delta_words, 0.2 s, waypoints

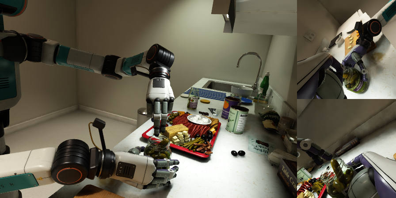R 52 291 439, 55 26 79, 82 0 -57, 93, tips 15 -7 122, 21 100 120, 4 102 122, -12 102 120, -28 99 100. L 33 221 497, 7 99 -10, 6 10 99, 69, tips 15 10 122, 19 -31 74, 4 -117 120, -12 -89 120, -17 -29 64. Camera 1258, 3 28 96, 100 -9 0

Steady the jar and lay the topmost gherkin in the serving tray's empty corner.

R right 0 close 7t500504500i500495502m500493501r500496500l500497501 L right 0t500500500i500500500m500500500r500500500
